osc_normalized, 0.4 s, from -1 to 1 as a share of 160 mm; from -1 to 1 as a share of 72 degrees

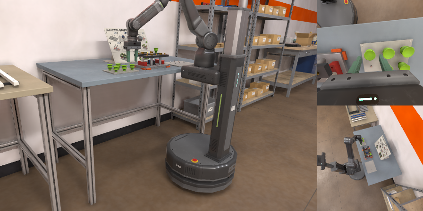R 339 437 927, 0 0 -100, 2 100 0, 52. Base. Camera -880 1415 1153, 66 -68 -33, -70 -71 5

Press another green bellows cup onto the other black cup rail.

[0.000, -0.002, -0.012, 0.000, 0.000, 0.000, 0.05, 0.000, 0.000, 0.000]
